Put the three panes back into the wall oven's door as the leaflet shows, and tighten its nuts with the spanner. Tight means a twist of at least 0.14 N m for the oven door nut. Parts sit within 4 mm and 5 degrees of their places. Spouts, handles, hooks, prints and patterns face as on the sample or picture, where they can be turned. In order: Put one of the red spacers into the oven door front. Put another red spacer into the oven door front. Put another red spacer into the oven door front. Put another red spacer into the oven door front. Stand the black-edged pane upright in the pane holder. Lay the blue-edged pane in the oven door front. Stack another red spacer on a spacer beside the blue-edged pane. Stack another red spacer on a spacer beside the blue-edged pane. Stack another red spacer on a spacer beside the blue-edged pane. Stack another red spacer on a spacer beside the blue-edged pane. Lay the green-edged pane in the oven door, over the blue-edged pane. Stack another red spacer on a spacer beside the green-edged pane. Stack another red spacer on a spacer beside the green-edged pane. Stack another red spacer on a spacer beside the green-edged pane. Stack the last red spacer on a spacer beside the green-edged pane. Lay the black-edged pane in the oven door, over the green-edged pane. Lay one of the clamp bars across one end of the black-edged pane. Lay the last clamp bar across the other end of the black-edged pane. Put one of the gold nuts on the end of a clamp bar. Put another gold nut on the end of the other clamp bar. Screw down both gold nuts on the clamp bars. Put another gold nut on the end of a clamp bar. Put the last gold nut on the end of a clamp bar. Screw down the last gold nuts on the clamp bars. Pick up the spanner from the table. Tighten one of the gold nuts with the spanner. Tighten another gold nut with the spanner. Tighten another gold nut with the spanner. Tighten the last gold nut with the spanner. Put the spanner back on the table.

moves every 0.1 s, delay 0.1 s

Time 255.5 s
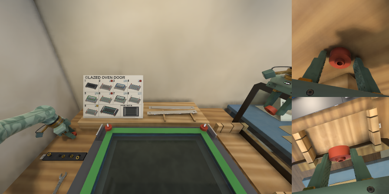C530 R627561327500600501508499600036e628530258 L379635361522596519437499578050e387558285 E500530

L500499499500500500495
hold
L500499500500500500495
hold
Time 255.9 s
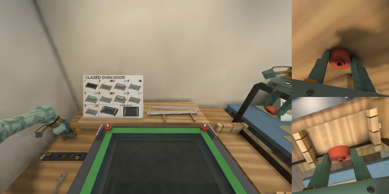C530 R627561327500600501508499600036e628530258 L379635361522596519437499578040e387558285 E500530

L500499500500500500495
L500499499
hold
hold
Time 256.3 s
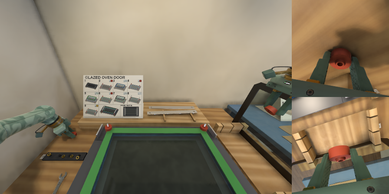C530 R627561327500600501508499600036e628530258 L379635361522596519437499578036e387558285 E500530

hold
L500492500
L500483500
L500472499
L500463499
